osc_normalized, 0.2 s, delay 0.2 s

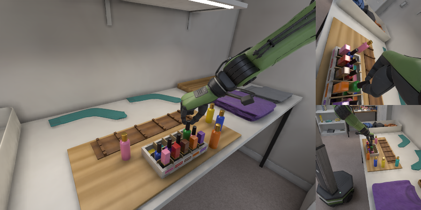R 276 -453 141, 7 -26 -96, 98 18 3, 2, tips 15 34 124, 16 58 126, 7 45 62, -10 43 56. Base. Camera 343 -13 418, 9 -89 -45, -99 -11 3

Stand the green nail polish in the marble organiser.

[0.001, -0.002, -0.049, 0.014, -0.004, -0.098, 1.00, 0.000, 0.000, 0.000, 0.000, 0.000, 0.000, 0.000, 0.000, 0.000, 0.000, 0.000, 0.000, 0.000, 0.000, 0.000]
